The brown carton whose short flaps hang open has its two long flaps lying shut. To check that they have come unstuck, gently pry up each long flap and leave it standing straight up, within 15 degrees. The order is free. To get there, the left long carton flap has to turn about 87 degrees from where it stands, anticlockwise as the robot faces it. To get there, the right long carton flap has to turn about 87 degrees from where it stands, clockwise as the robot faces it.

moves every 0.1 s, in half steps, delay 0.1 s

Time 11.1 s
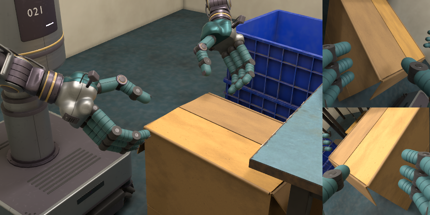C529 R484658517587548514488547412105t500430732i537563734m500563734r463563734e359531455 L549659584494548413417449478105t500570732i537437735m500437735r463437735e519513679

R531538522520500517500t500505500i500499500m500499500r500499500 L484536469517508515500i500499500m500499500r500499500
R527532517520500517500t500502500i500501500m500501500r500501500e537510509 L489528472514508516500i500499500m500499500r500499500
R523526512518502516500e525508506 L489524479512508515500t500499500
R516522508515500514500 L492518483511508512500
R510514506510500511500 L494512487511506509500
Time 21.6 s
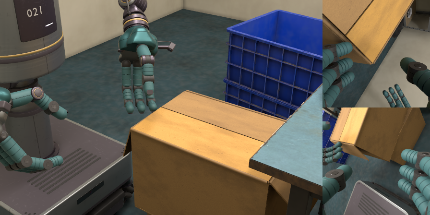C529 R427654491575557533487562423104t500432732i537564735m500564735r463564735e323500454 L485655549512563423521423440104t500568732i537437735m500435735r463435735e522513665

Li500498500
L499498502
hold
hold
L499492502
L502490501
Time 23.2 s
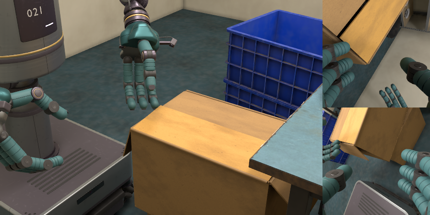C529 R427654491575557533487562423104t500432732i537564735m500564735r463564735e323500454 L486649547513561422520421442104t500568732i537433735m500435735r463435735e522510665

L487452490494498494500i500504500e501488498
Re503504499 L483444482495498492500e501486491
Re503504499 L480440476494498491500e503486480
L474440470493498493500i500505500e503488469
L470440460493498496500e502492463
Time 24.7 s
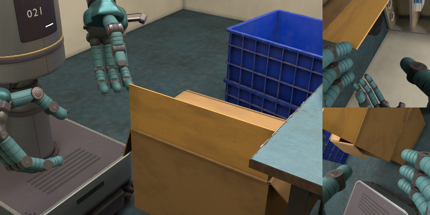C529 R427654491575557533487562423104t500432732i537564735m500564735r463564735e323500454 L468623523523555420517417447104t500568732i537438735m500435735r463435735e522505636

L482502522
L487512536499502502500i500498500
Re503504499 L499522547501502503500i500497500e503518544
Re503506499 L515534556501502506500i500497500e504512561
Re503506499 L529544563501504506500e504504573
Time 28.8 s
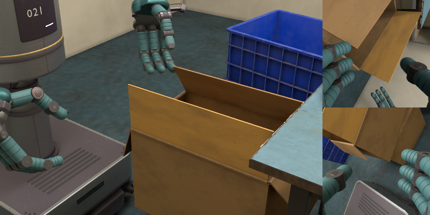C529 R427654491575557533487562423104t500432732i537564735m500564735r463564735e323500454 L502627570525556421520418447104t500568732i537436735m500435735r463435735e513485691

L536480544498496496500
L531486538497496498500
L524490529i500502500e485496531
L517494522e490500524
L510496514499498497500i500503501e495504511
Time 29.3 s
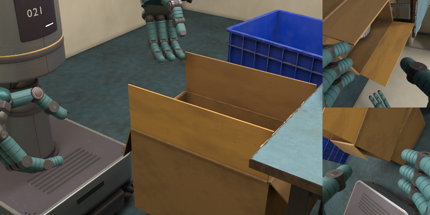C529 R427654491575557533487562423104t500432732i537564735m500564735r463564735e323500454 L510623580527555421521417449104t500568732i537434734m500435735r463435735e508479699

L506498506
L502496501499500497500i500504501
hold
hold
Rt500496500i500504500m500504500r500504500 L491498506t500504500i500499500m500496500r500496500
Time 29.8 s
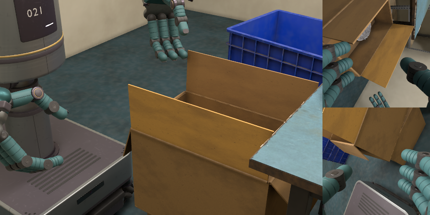C529 R427654491575557533487562423104t500432732i537564735m500564735r463564735e323500454 L511623581528555422521417449104t500568732i537434735m500435735r463435735e508479700

Rt500491500i500510500m500510500r500510500 L482498514t500510500i500493500m500490500r500490500
Rt500486500i500515500m500515500r500515500 L469500530t500515500i500485500m500485500r500485500
Rt500483500i500517500m500517500r500517500 L463502548t500517500i500481500m500483500r500483500
Rt500481500i500517500m500517500r500517500 L469506573t500518500i500481500m500483500r500482500e471508558
Rt500483500i500517500m500517500r500517500 L478512592t500518500i500482500m500483500r500482500
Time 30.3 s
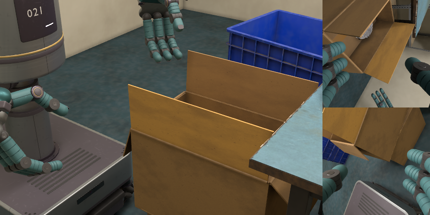C529 R427654491575557533487562423137t500417732i537582735m500582735r463582735e323500454 L504624589529555422520417449138t500584732i537417735m500418735r463418735e504480707

Rt500482500i500517500m500517500r500518500 L490518602t500516500i500483500m500482500r500483500
Rt500481499i500516499m500517499r500517499 L501518597t500519500i500483500m500484500r500484500
Rt500483500i500513500m500513500r500517499 L505514579t500520499i500483499m500483499r500483499
Rt500487501i500515500m500515500r500515500 L506510558t500512501i500486499m500490500r500490500
Ri500511500m500509500r500509500 L503504530m500491500r500491500
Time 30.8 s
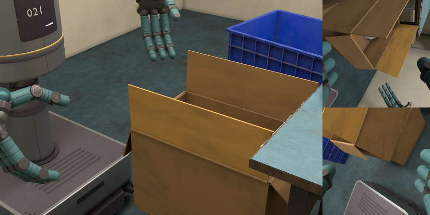C529 R427654491575557533487562423191t500389732i537608735m500609735r463611735e323500454 L503628611528555421520416449194t500612732i537388735m500389735r463389734e496478720

Rm500505500 Lt500503500
Rt500495499 L498498499t500505499
Rm500501500
hold
L499496502
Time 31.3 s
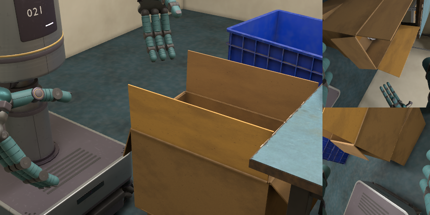C529 R427654491575557533487562423202t500381732i537617735m500617735r463617735e323500454 L504629614528555421520416449201t500619732i537383734m500383735r463383735e495478720

hold
R496498500
hold
hold
hold
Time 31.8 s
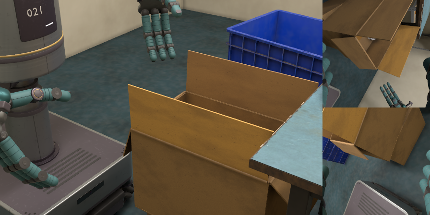C529 R427654491575557533487562423202t500380732i537617735m500617735r463617735e323500454 L504629614528555421520416449201t500620732i537383734m500383735r463383735e495478720

hold
hold
hold
hold
hold
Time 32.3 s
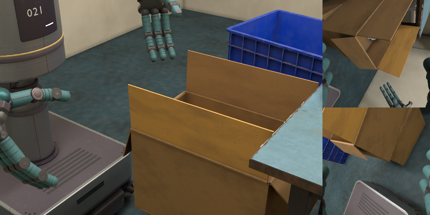C529 R427654491575557533487562423202t500380732i537617735m500617735r463617735e323500454 L504629614528555421520416449201t500620732i537383734m500383735r463383735e495478720

hold
hold
hold
hold
hold
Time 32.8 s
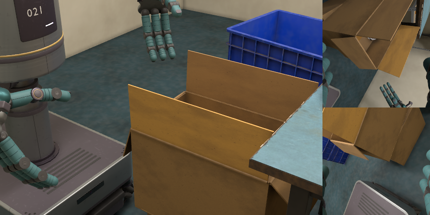C529 R427654491575557533487562423202t500380732i537617735m500617735r463617735e323500454 L504629614528555421520416449201t500620732i537383734m500383735r463383735e495478720

done
